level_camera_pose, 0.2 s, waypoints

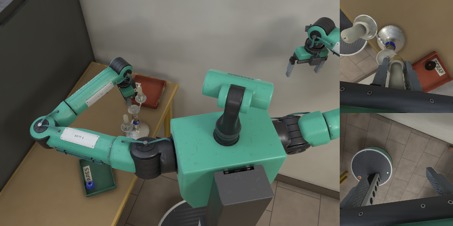R 522 976 919, 0 100 0, 98 0 17, 110. L -203 1163 925, 0 100 1, -45 -1 89, 28. Base. Camera 2207, -1 81 59, 100 1 0
R630744480500600500598500517110 L449791481500600501455499589028 B500500500

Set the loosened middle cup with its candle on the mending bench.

L436796485501600501456500590000 B500500499
